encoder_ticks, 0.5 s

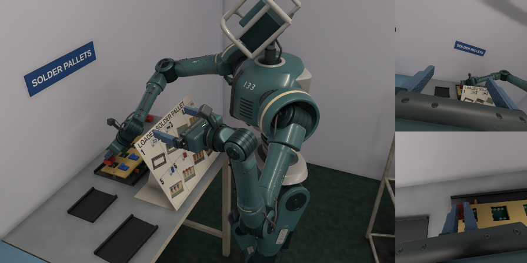R joints 80 30 -107 82 40 -70 -76, 615 -234 91, 56 -35 -75, -55 -84 -1, 13. L joints 38 34 30 121 -83 91 -4, 409 276 513, 60 -80 -7, -79 -60 10, 110. Torso joints 497. Base. Camera 536 1130 1041, -18 -82 -55, -97 24 -4
2958,2395,825,2978,2501,1249,1188,13,2481,2434,2386,3429,1101,3080,1998,110,497,0,0,2048

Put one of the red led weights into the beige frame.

2942,2384,832,2972,2506,1195,1243,0,2481,2434,2386,3429,1101,3080,1998,110,498,0,0,2048
